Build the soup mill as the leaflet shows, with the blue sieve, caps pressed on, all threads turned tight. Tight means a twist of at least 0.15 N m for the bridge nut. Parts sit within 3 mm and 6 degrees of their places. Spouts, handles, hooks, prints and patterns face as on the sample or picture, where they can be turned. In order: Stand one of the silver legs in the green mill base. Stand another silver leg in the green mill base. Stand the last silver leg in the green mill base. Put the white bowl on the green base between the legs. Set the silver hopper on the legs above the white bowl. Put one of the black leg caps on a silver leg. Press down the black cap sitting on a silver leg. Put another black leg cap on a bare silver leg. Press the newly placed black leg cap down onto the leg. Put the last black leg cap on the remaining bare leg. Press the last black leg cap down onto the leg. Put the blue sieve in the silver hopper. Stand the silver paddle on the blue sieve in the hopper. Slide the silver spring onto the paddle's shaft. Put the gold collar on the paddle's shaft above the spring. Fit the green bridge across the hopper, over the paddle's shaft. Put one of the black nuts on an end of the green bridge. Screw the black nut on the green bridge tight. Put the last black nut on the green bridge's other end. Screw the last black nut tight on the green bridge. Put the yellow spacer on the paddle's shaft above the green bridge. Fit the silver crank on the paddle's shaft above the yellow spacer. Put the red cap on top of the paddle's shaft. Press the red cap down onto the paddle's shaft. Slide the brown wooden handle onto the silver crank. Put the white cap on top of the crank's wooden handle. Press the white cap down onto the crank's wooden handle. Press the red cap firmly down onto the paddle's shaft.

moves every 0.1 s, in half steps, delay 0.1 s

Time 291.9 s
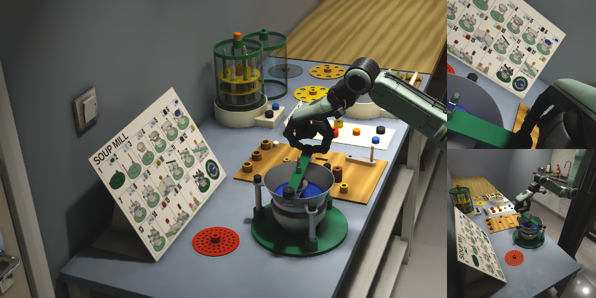C529 R543718640497600502419497558010t521536628i524576630m508554576r486551568e644691590

R502500499500556500500
R502500499500560500500
R502500499499564498500
R500500497500566497500
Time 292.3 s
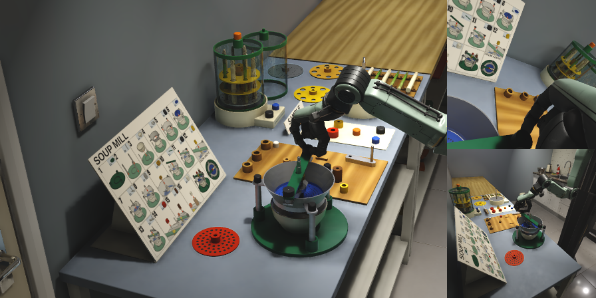C529 R543718640498600502453497588010t521536628i524576630m508554576r486552567e641691590

R500500497500570497500
R500500497499574498500
R499500498499574498500
R499500498499568498500
